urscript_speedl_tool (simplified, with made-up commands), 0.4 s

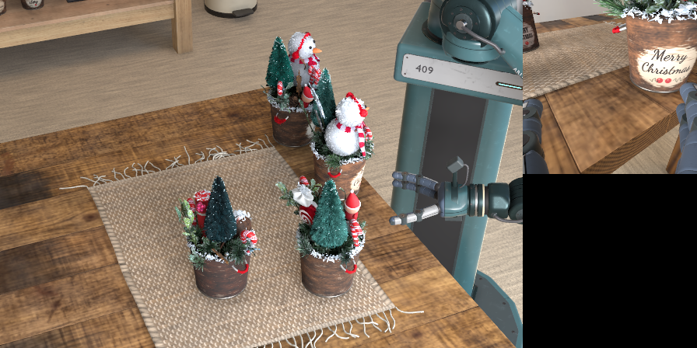R 266 977 1269, -98 12 16, 16 0 99, 106, tips 0 -64 122, 10 62 123, -10 63 123. Camera 1021, 1 59 81, 100 -2 0

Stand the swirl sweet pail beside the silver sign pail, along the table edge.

speedl(in_tool([0.004, -0.218, -0.007, 0.40, 0.00, -0.05]), a=5)
rq_move(0)
set_thumb([0.000, 0.000, 0.000])
set_index([0.000, 0.000, 0.000])
set_middle([0.000, 0.000, 0.000])
